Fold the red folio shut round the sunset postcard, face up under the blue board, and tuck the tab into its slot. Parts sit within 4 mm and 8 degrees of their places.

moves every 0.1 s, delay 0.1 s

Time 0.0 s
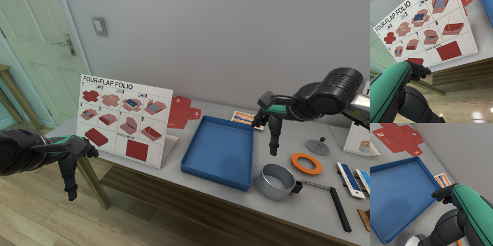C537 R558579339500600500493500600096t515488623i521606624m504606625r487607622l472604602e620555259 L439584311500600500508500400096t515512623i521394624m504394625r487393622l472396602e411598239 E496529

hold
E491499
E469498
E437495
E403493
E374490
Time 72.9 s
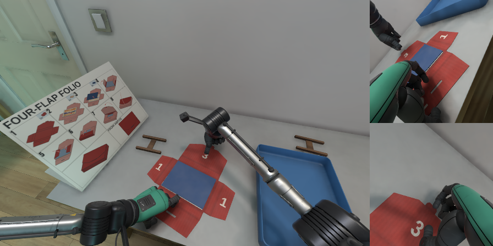C544 R524633353493598480534521592022t517522606i517572608m506544574r490540566l479539560e568590270 L483638293514599510422517440033t515486609i515420610m506457574r490460566l479461559e382559257 E504538

hold
hold
R504510501506500498500e508503494 L502500501
R508519502511499496500 L504500503
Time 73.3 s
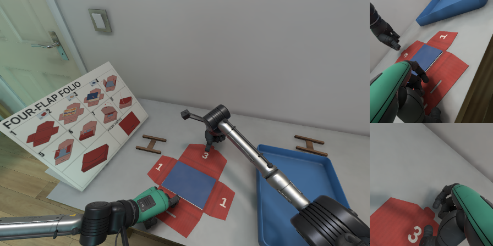C544 R524633354493598480534521592022t517522606i517572608m506544574r490540566l479539560e567589270 L483638293514599510422517440033t515486609i515420610m506457574r490460566l479461559e382559257 E504538

R507520500
R502512498501500500500 L502501502
L500501501
R499503498
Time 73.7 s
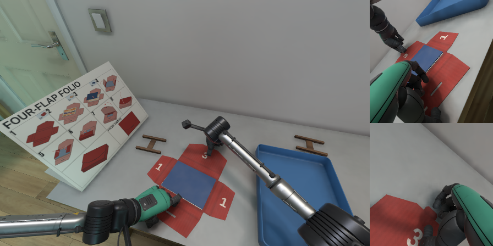C544 R527639355496599489534511594022t517522606i517572608m506544574r490540566l479539560e570591267 L484638294514599510422517440034t515487609i515420610m506457574r490460566l479461559e382560258 E504538

hold
hold
R498502496 L501500502t501501501
R497502493500499499500 L502499503
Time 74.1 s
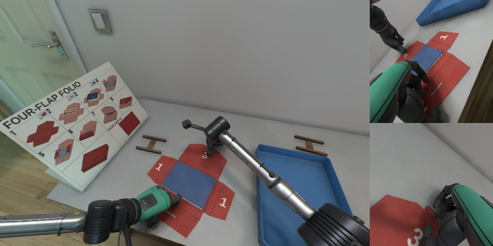C544 R527640355496599489534512593022t517522606i517572607m506544574r490540566l479539560e570591267 L484638294514599510422517439033t515486609i515420610m506457574r490460566l479461559e382560258 E504538

R496502493504499498500 L502499504
R497503494507500497500
R498503495505500498500 L501500502t499500501
hold
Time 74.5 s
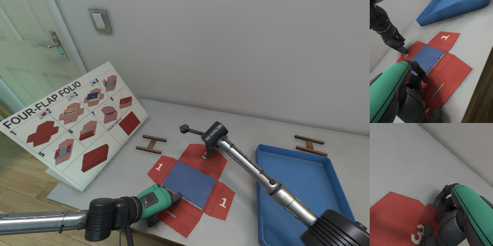C544 R526640354499600496534504594023t517522606i516575608m506544574r490540566l479539560e571593265 L485638295513599510422517439035t517488610i515420610m506457574r490460566l479461559e383560259 E504538

Lt498499500
Ri501495499
R499502498500500500500
R499503498504500499500i501494499 Lt498498499
R498502497508500497500
R498502497510500496500i501493499 Lt497497499
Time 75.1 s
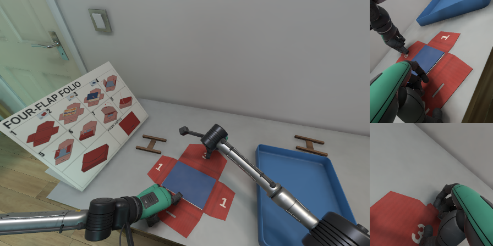C544 R526640353500600499534501594023t517521606i516575608m506544574r490540566l479539560e572594263 L485638295513599510422517439035t517488610i515420610m506457574r490460566l479461559e383560259 E504538

R498502497510500496500
R499502498509500496500i501492498
R499502497508500497500
R499503498505500498500
